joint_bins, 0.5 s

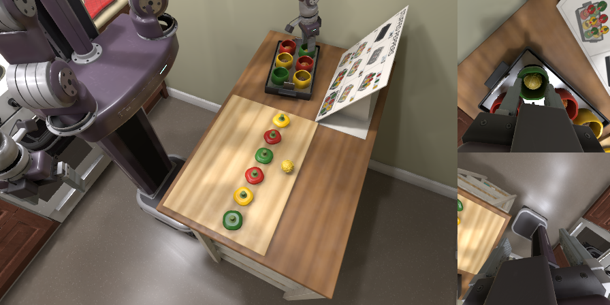R joints 61 -18 30 135 0 32 -13, 158 -360 316, 1 -1 -100, -74 -67 0, 94. L joints 48 86 -6 52 3 37 -8, 458 629 85, 15 13 -98, 67 -75 0, 46. Torso joints 887. Base. Camera 628 -365 846, -27 42 -86, 89 45 -6

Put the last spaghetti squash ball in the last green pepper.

128 128 128 128 128 128 128 255 121 101 136 160 126 114 136 125 128 128 128 128
